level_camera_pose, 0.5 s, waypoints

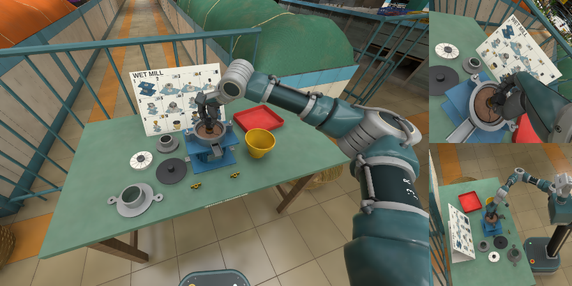R -22 377 452, -1 100 0, -63 0 78, 23, tips 15 26 124, 23 65 125, 6 64 125, -10 42 56, -22 42 51. Base. Head -3 47. Camera 570, 0 74 67, 100 0 0
R494594363499600500437500578023t500500500i500500500m500500500r500500500l500500500 B500500500 E500500

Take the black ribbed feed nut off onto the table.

R499588364500600500431500573008t500515496i500493498m500494498r499501500
